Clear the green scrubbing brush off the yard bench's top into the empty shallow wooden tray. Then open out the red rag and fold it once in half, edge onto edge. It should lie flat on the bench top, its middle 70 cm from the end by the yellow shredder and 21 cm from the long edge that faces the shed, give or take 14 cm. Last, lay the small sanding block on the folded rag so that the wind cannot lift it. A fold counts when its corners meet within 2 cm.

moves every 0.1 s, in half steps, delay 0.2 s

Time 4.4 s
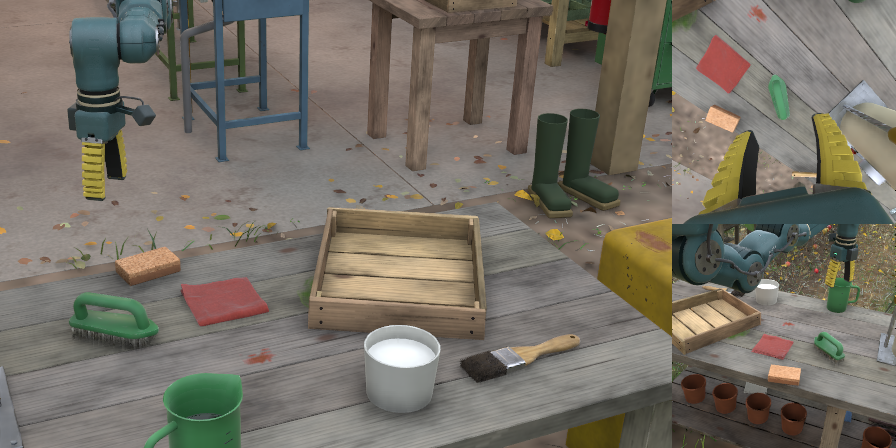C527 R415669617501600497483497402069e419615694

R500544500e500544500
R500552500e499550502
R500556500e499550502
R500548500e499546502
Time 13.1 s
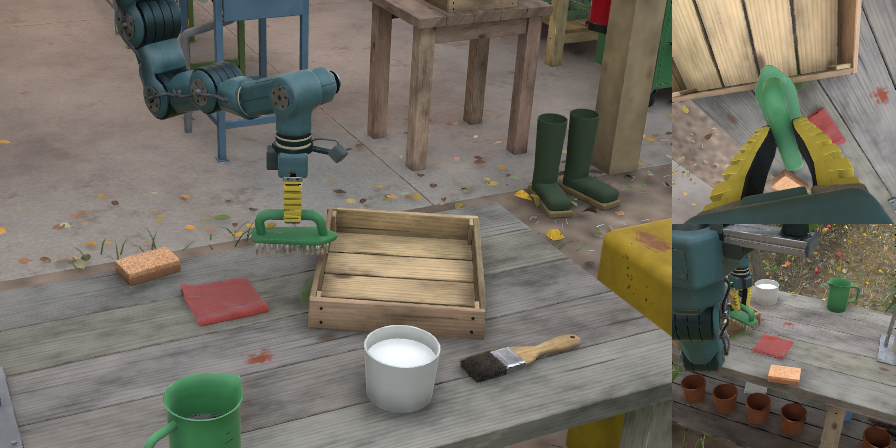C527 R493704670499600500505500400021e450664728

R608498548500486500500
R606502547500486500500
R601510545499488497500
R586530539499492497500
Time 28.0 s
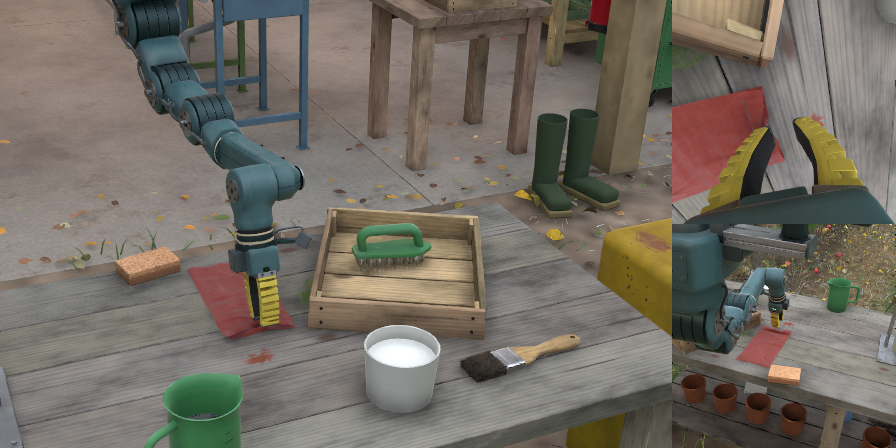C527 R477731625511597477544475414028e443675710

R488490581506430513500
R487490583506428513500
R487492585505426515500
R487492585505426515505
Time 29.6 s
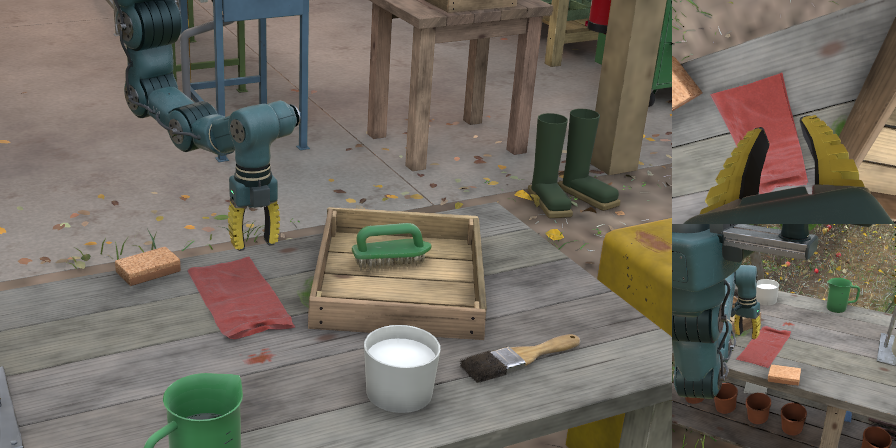C527 R469723675500600500592500540045e434690737

hold
hold
R498508484
R495520464
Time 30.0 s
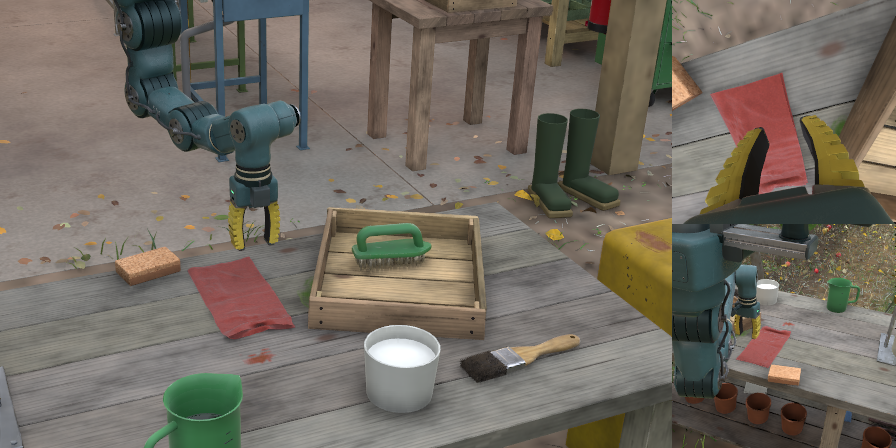C527 R469723675500600500592500540045e434690737

R492532437
R488542420
R487546416
R488546425
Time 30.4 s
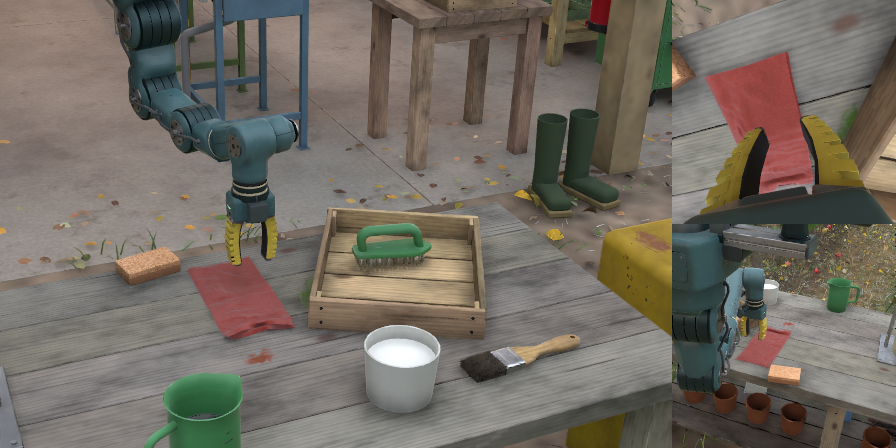C527 R467728665500600500592500540045e435689732

R492540448
R496534473
R497524490
R501516498
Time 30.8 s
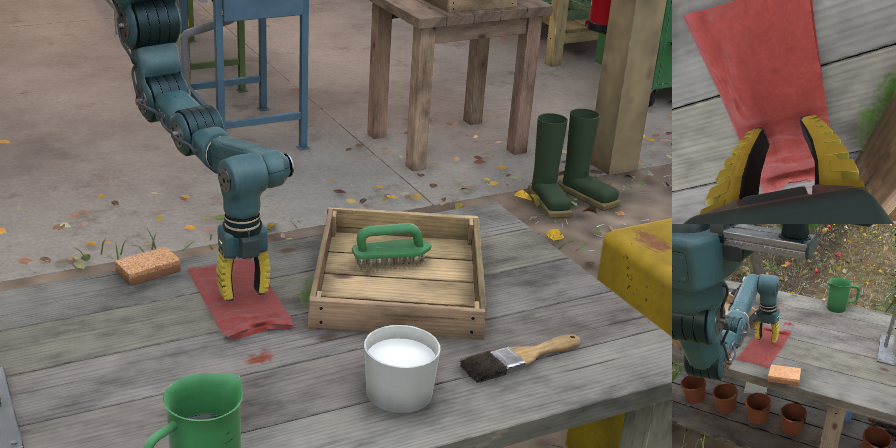C527 R465738651500600501592500540045e438686721

hold
hold
R499502502
hold
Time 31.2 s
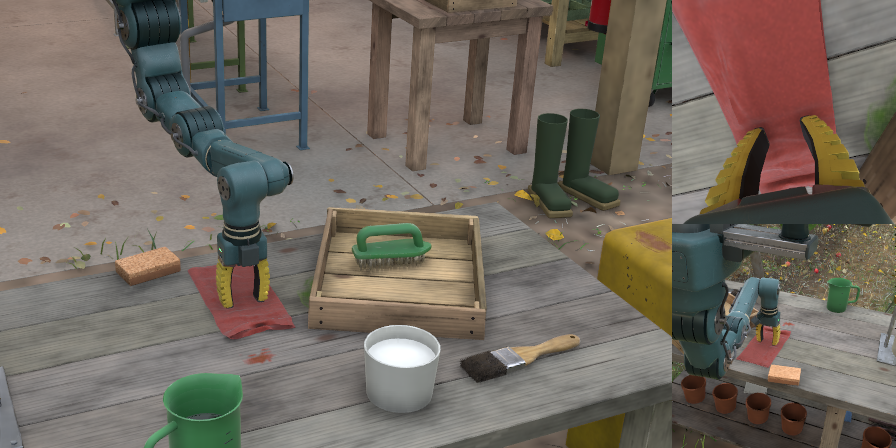C527 R465740651500600500592500540045e438686721

R500502500
R500502496
R498502489500498500500
R497502480
R497502475500496500500
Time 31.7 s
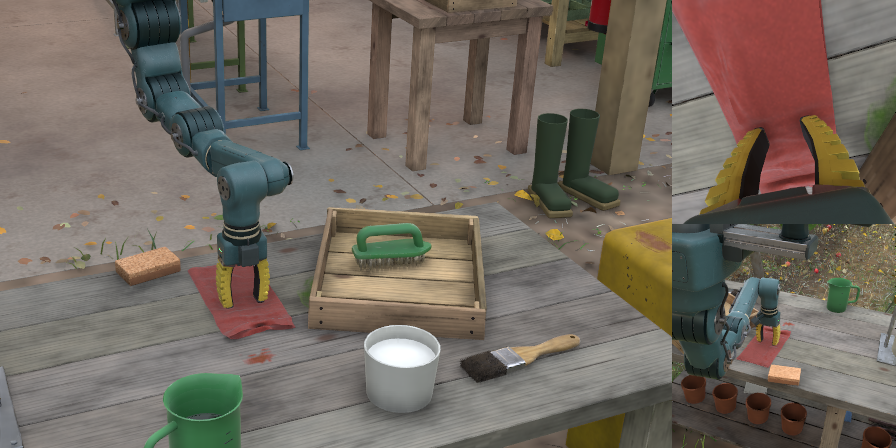C527 R465740650500600500592500540045e438686720

R498502478
R497502486500498500500
R498502493
R499502497
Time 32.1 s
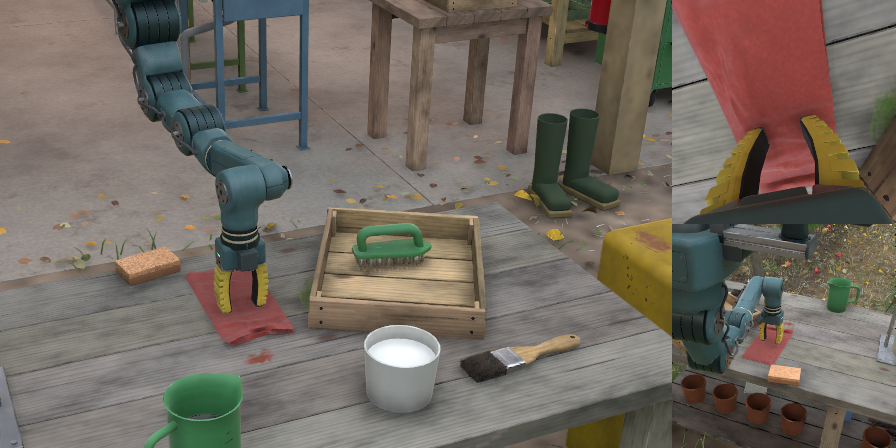C527 R465740646500600500591500542045e439683717

hold
hold
R499492502
R500482506
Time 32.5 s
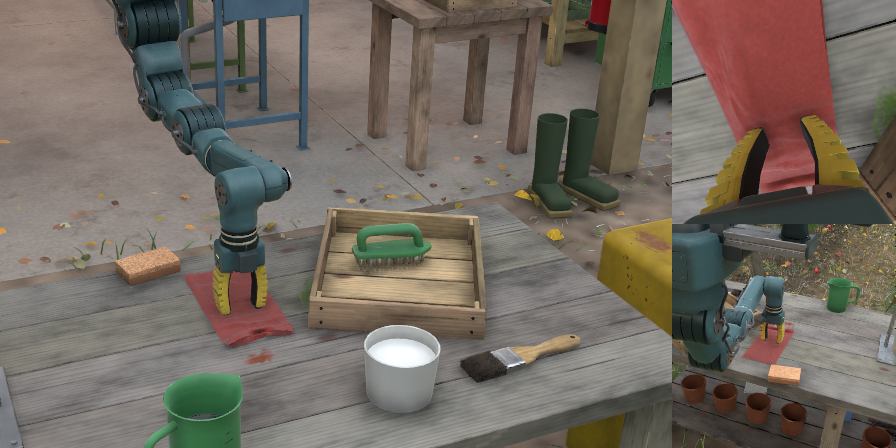C527 R464740645500600500591500542045e439683716

R503470520
R504464540
R505464564
R505468581
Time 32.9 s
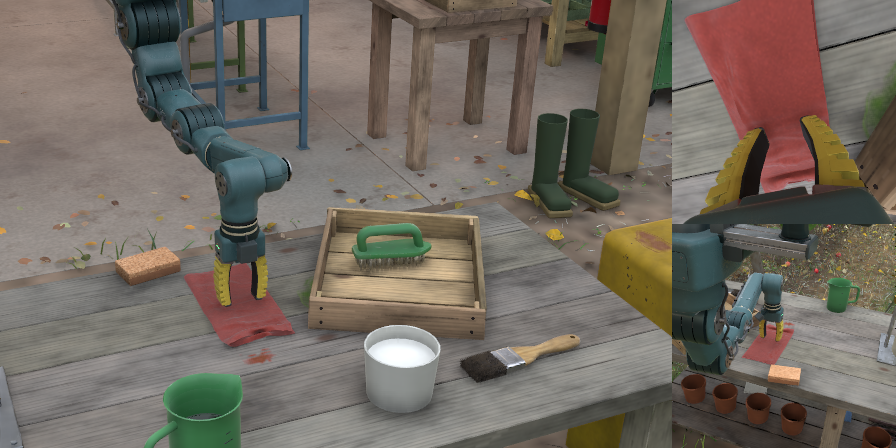C527 R465734650501600500591500542045e438684720

R507474586502502501500
R505478581
R504484562
R504490540
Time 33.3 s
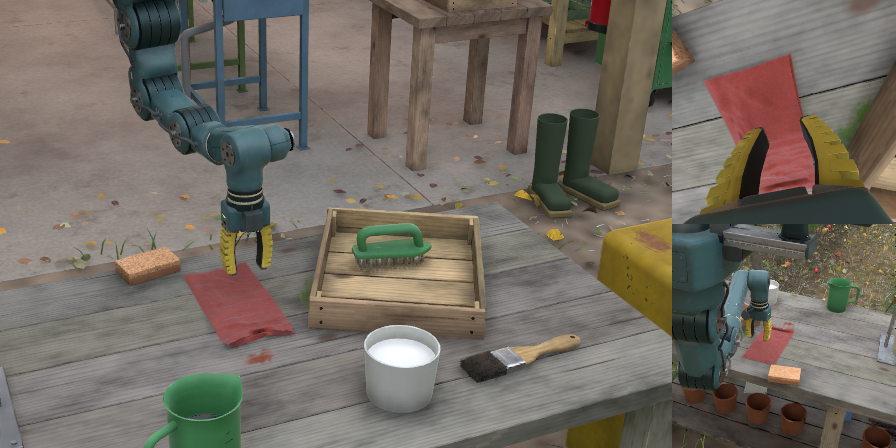C527 R466729665500600499591500542045e435688730

R504494519
hold
Re490458509
hold
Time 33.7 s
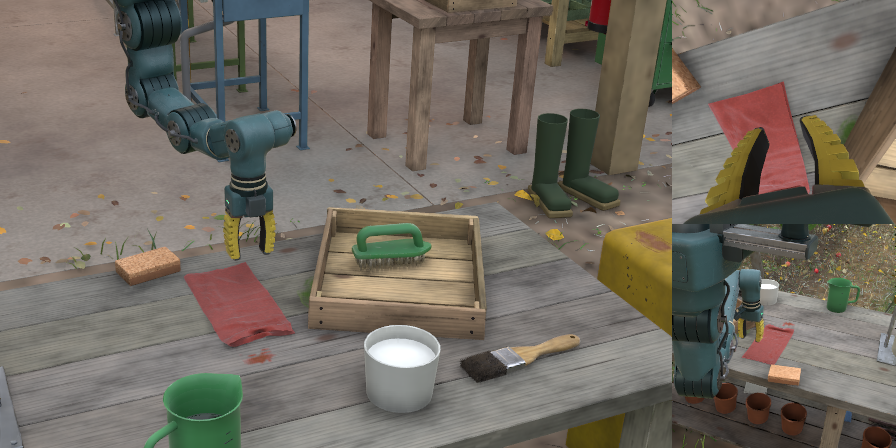C527 R467727672500600500591500541045e433691736

R500504500
R497514501
R497526501501502498503
R496540500501502496500
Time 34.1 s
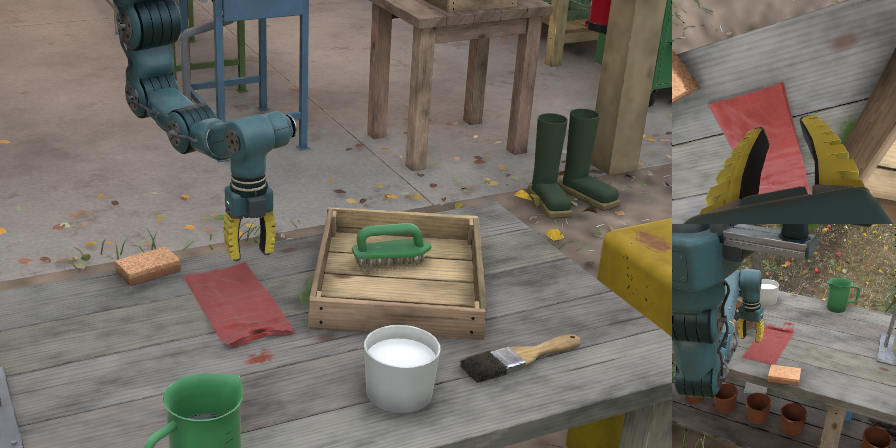C527 R467728672500600500591500541045e433691736

R496548500
R497544501501500498500
R500534500
R498522499
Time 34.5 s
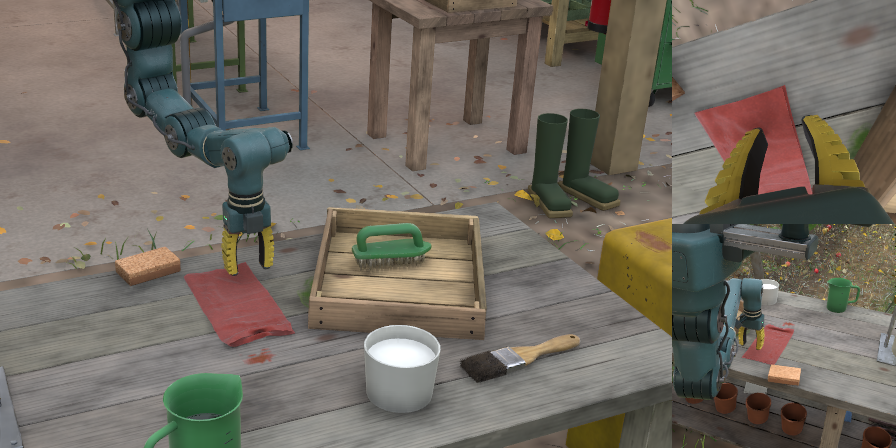C527 R466737673502600501591498541049e431694737

R498512499498500499489
R496504499
R493504497500500500480
R489504496
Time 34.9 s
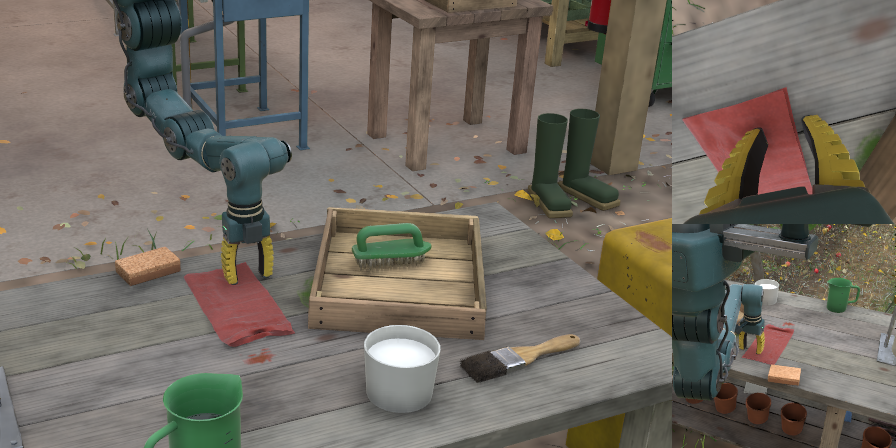C527 R466740673502600501591498541048e431695738

R487504495501500498470
R486504497501500496500
R488504498504500495465
R490504498
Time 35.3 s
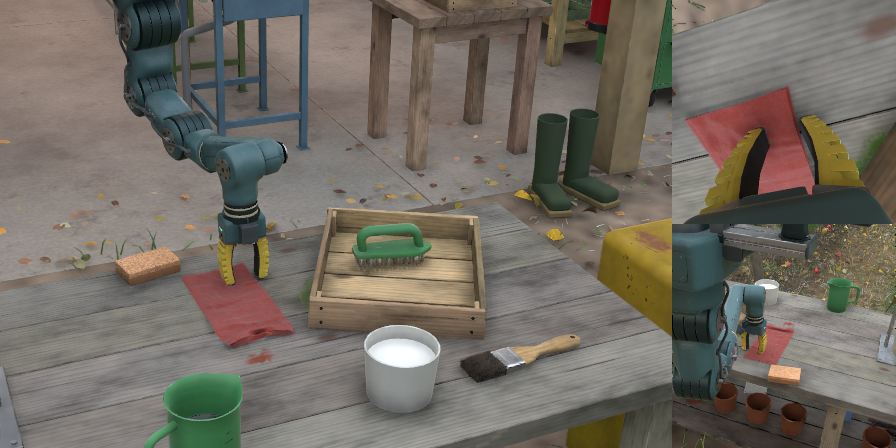C527 R463740671503600501591497541033e429695738

R491504496501500496490
R491504496501500496495
R489504496501500496494
R493502497501500496495
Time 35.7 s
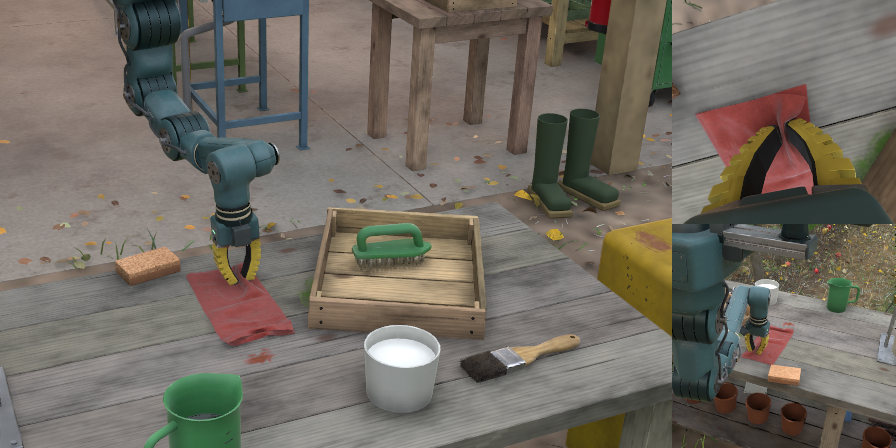C527 R461741671506600502591493540009e428695737

hold
hold
R500498500
R498492499
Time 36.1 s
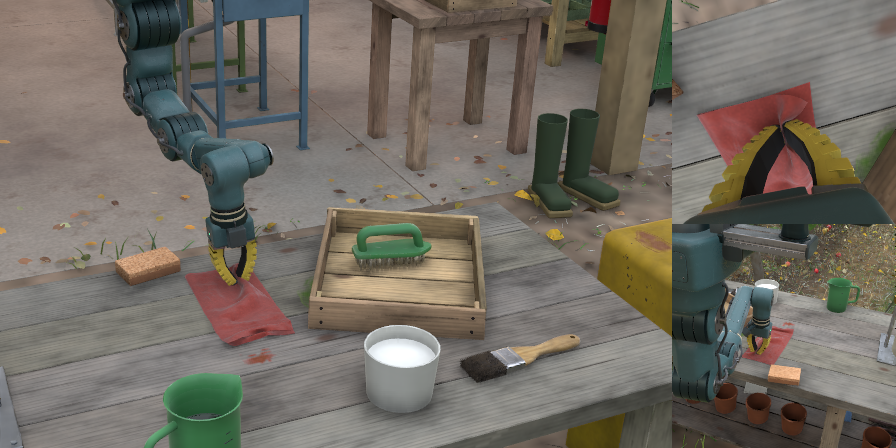C527 R460741670508600503591491540002e428696737

R498482499
R494476498
R493476497
R494484498
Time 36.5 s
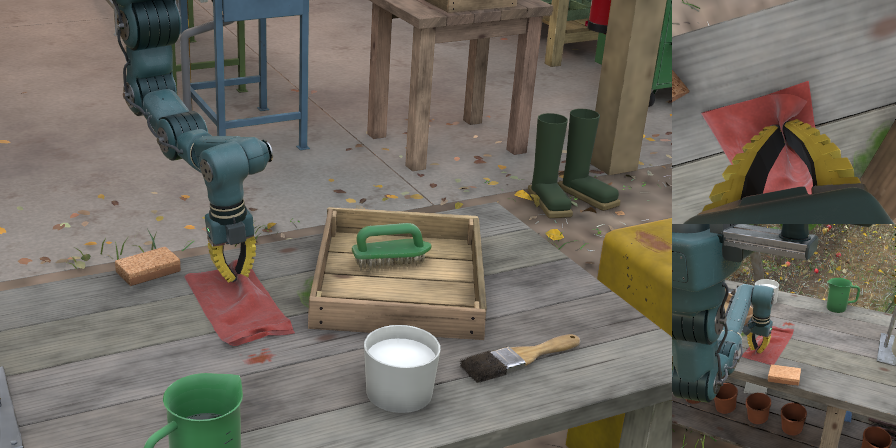C527 R460738670508600503591492540002e428695737

Re501480498
hold
hold
hold
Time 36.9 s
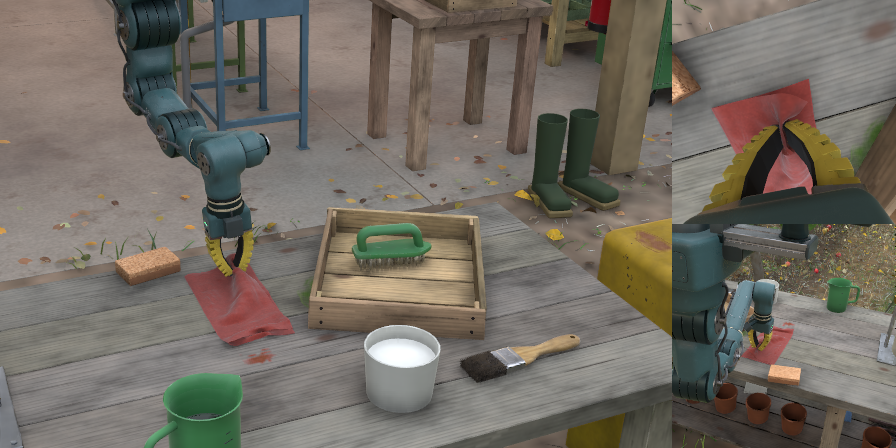C527 R459736670508600503591491540002e427693736

R493488495501500498500
R482474491502500494500
R466458483504500491500
R450454479507500488500
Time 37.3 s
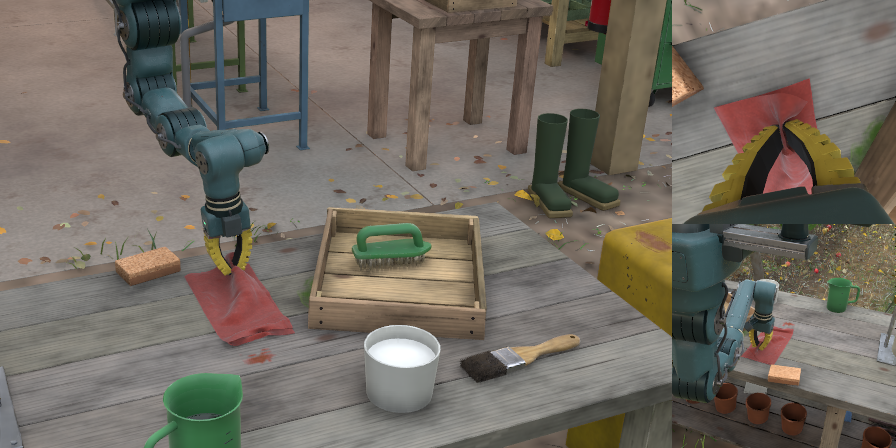C527 R457733669510599504591489540002e427692735

R442460473508500484500
R434472470508500486500
R429486468505500491500
R429498468501500496500
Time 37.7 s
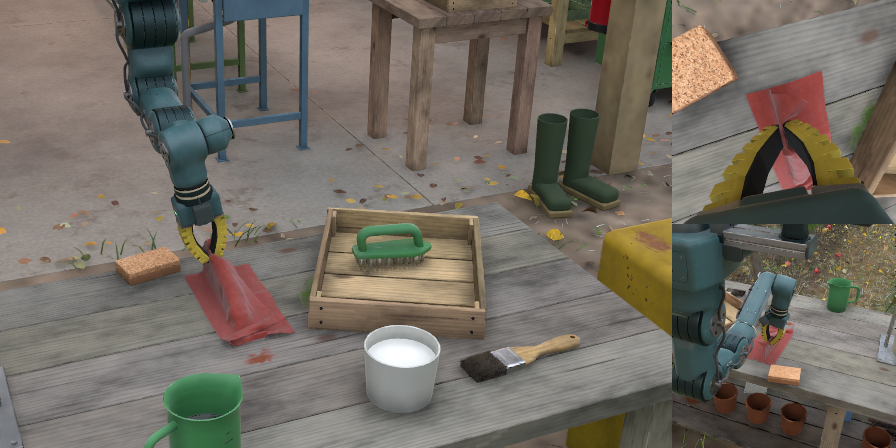C527 R445725663520598509589478539002e422689730

R429514468498500506500
R432528472495500513500
R442540473491500518500
R450548479490500522500
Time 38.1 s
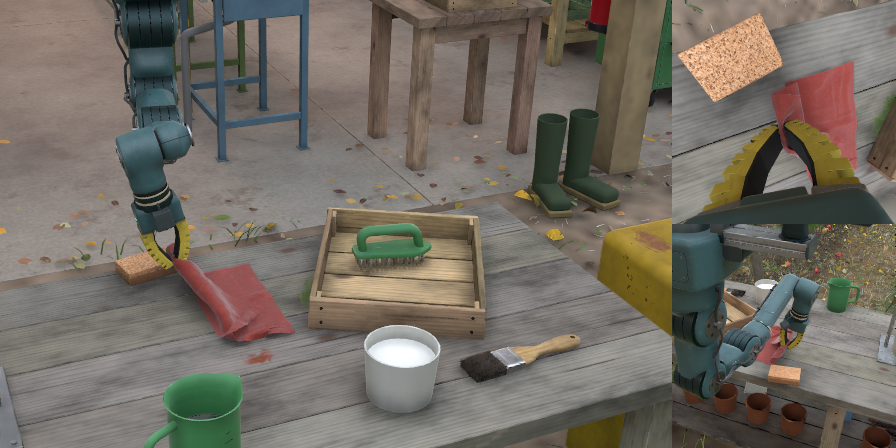C527 R430727657518598508590480540002e418688725

R465550484490500520500
R478546490492500516500
R488536493493500512500
R493526497496500509500
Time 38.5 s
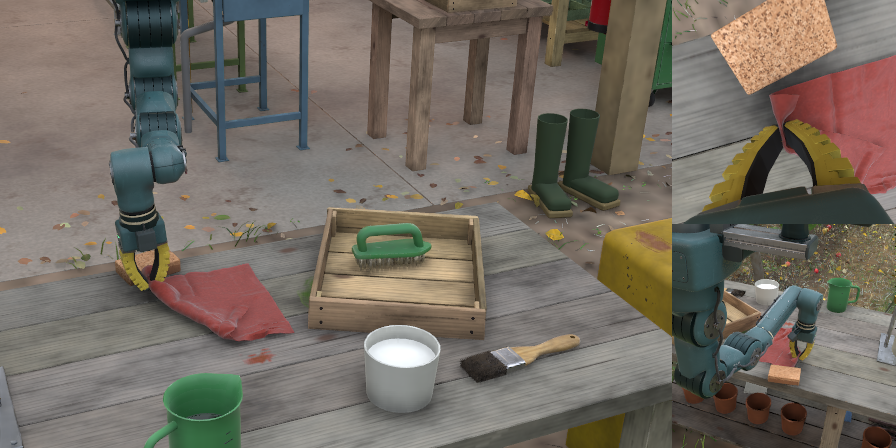C527 R421737653505600502591494540002e417691726

R498514499
hold
R500500500
Re499454508
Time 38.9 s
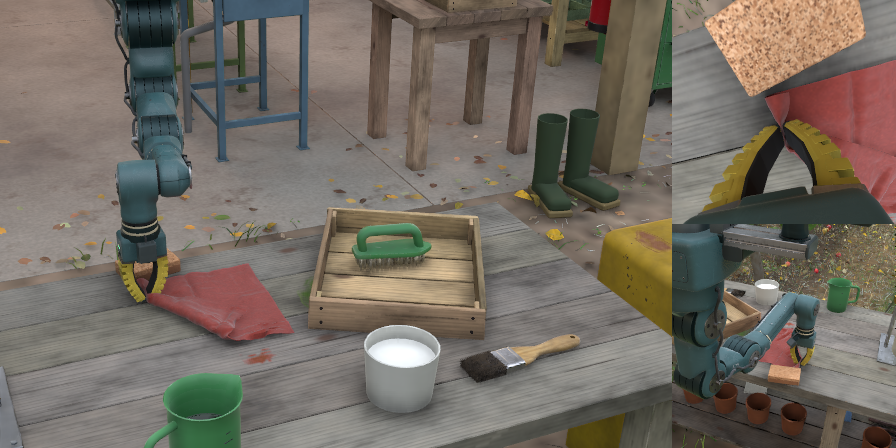C527 R420740653501600501591499541002e418692726

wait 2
R496498499499500502507
R493498497499500502523
R488494493
R486488492500498500516
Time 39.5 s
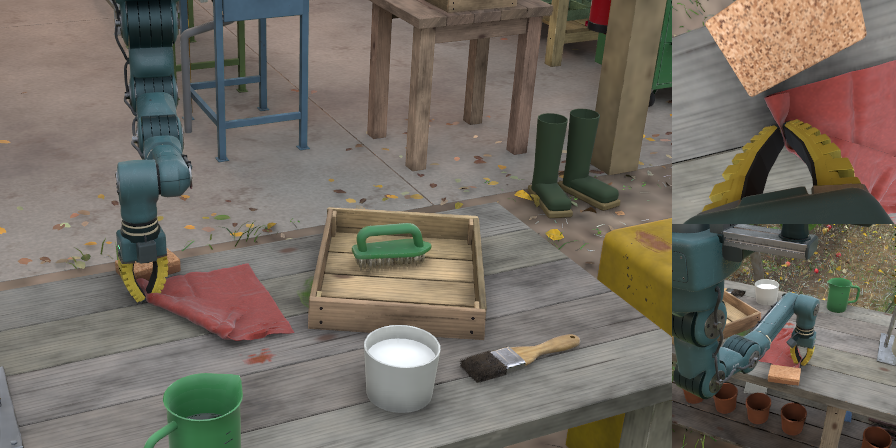C527 R420740652500600500591500541013e418692726

R492476493500494500500
R504466495500488500503
R534462496500470500500
R565464497500450500500
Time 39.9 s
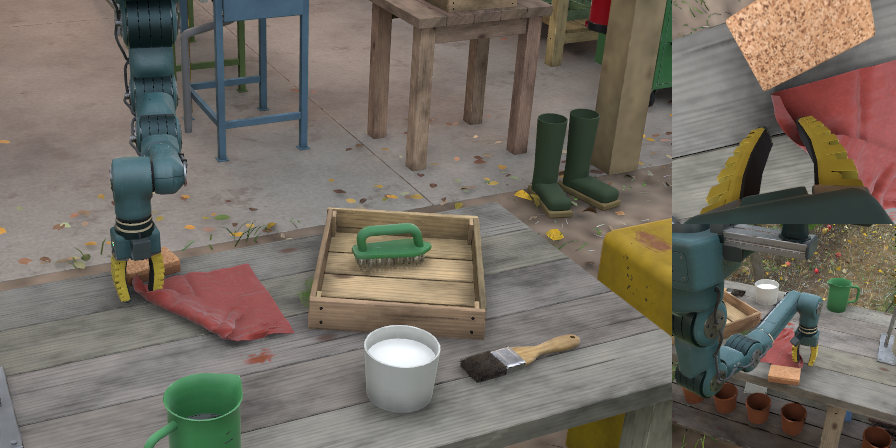C527 R418736651500600500590500543039e417690724

R588470500500436500500
R594472500500430500500
R597472499500428500500
R597472499500428500503
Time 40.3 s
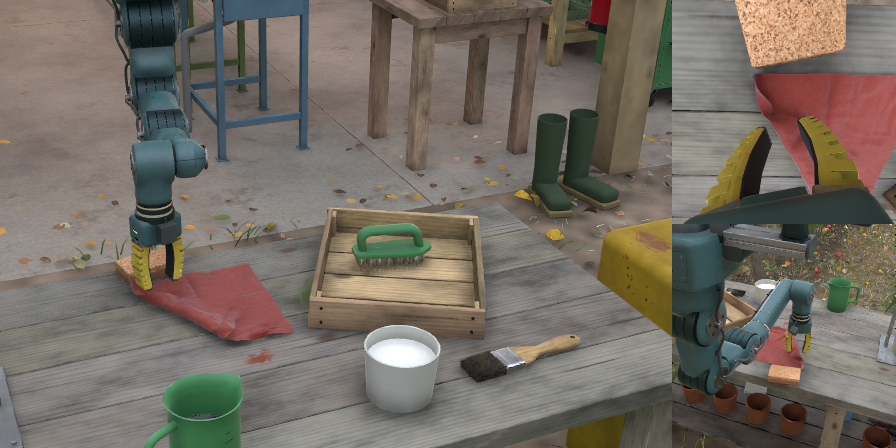C527 R432729651500600500567500575039e424687723

R594474500501428498500
R590476500501432498500
R571480499500448500500
R548486499500464500500
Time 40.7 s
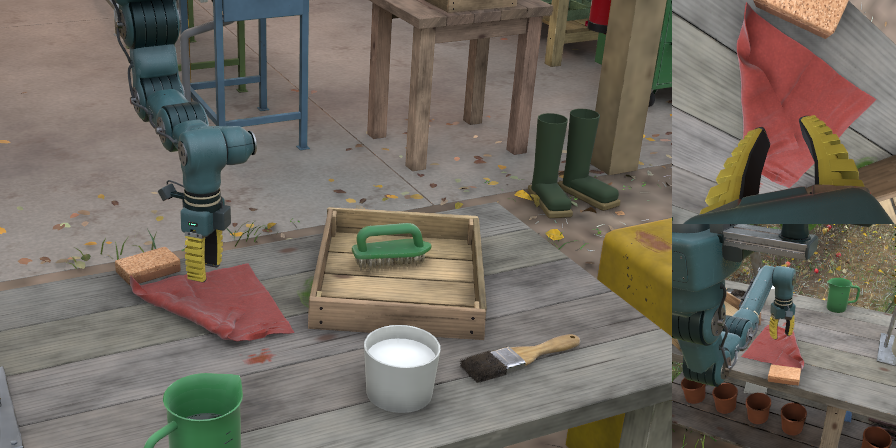C527 R453723650500600501519499598043e434682720

R522494500499482497500
hold
hold
hold
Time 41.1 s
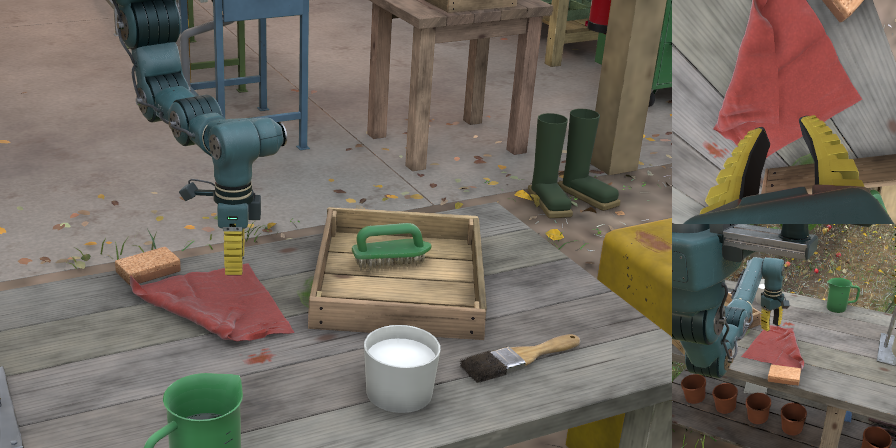C527 R462721650500600500496500600043e437680719

hold
hold
R493516495502508501500
R485534490502516501500
R473556485502526501500
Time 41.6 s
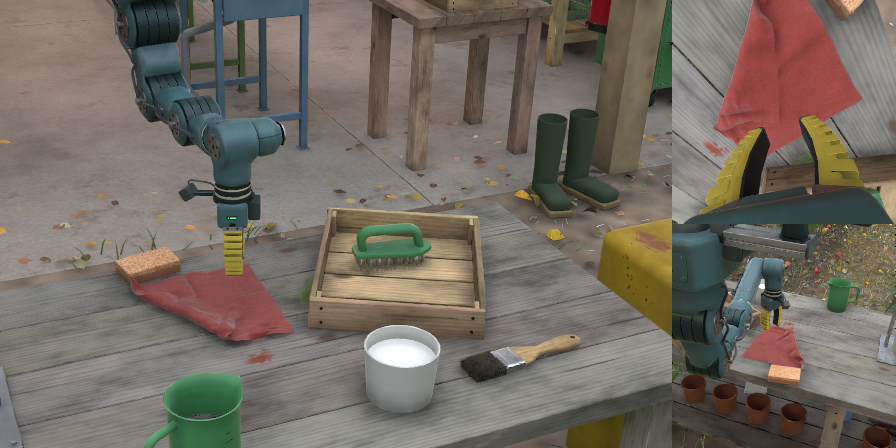C527 R462721650501600500497500600043e437680719

R468570483502532501500
R472568485502528501500
R483552489500518500500
R491532495
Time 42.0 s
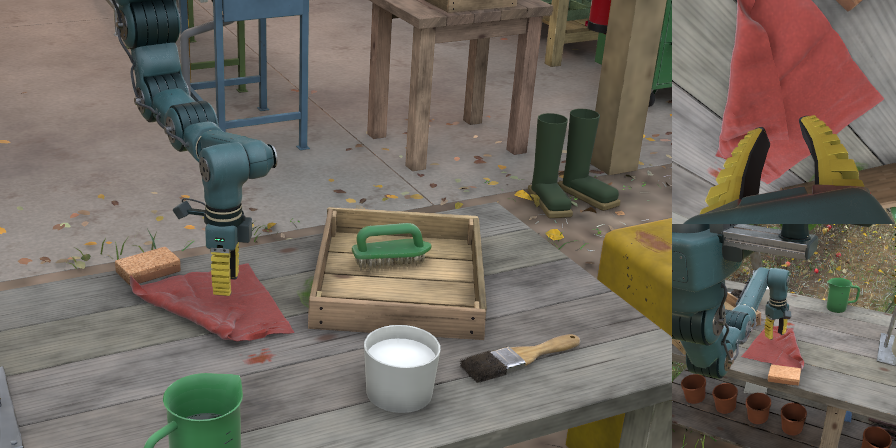C527 R456734647500600502516498599043e434683717

R498518499498502499493
R500508496
R498502493500500500484
R497502492
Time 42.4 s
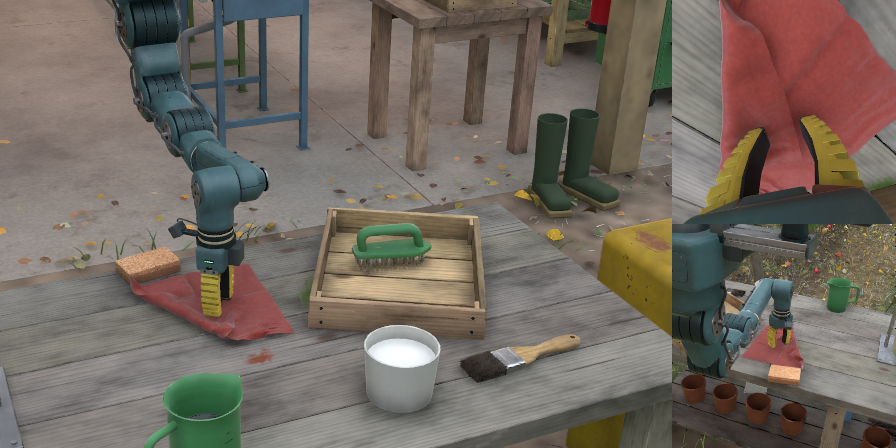C527 R454740646501600502522498598040e434685717

R497502490503500499490
R497502490503500499490
R497502490504500500490
R497502490504500500490
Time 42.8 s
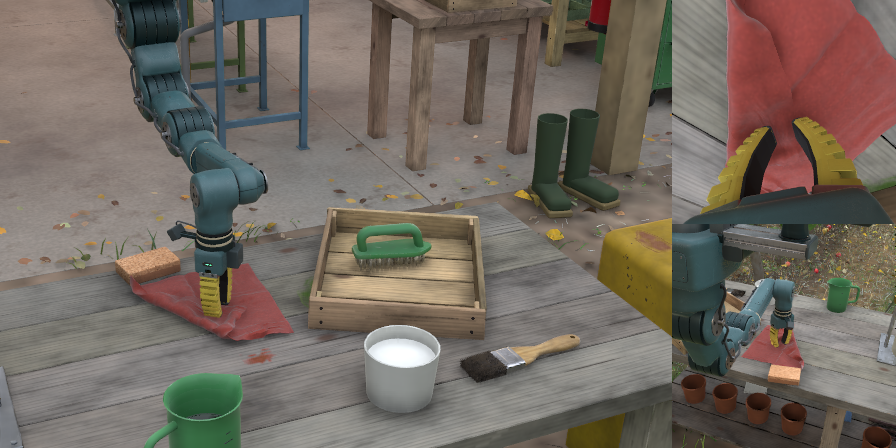C527 R454740644501600503522497597020e434683714

R498502489503500499493
R497502490503500499495
R499502491504500500500
hold
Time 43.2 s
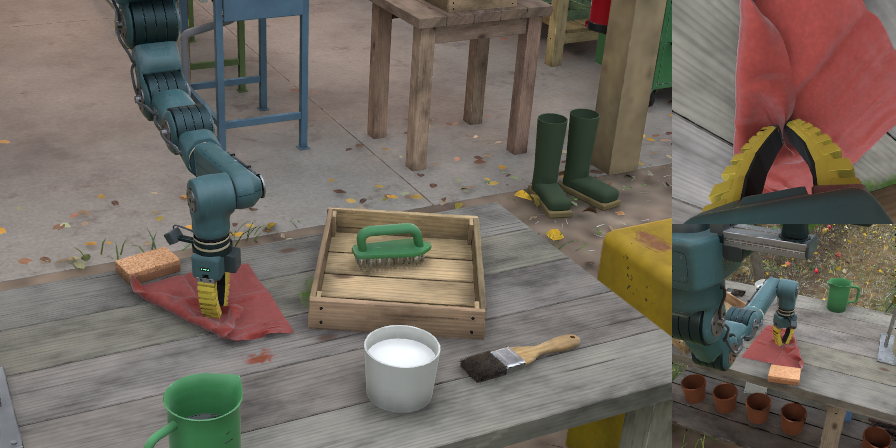C527 R453741641501600505522494597003e435681711

R499500497
hold
R500498500
R501490498
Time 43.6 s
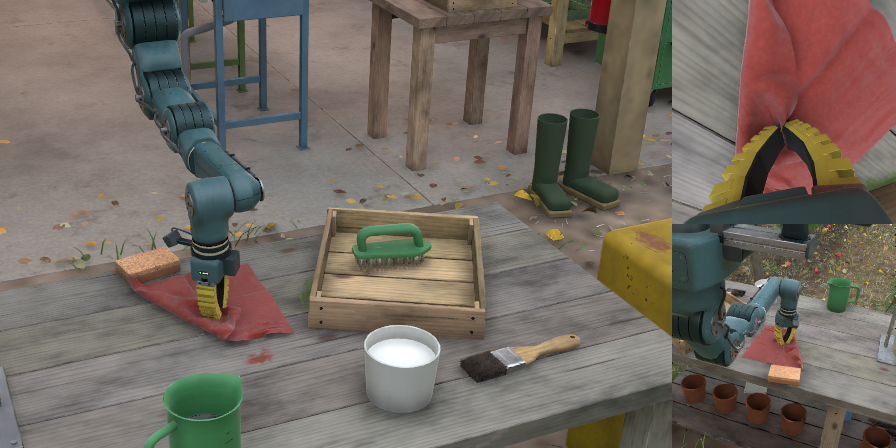C527 R453741640501600507522493597002e435679709

R499482497
R498476495
R498476493
R500484494
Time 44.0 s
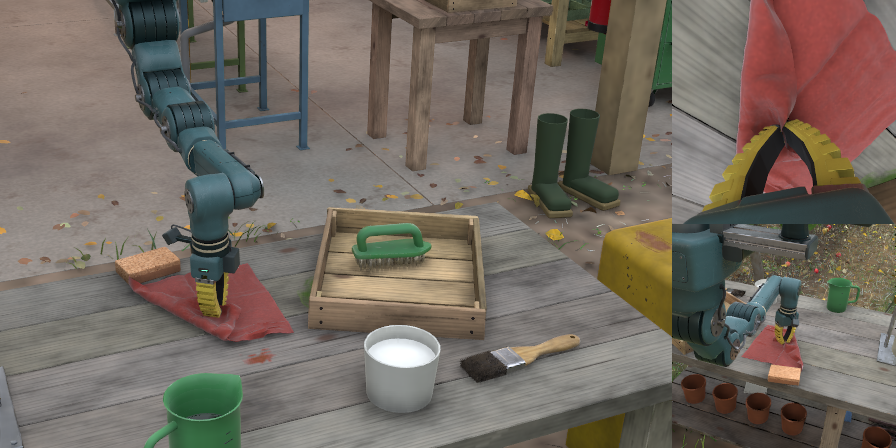C527 R453738640501600507522493597002e435678709

R499494497
hold
hold
hold
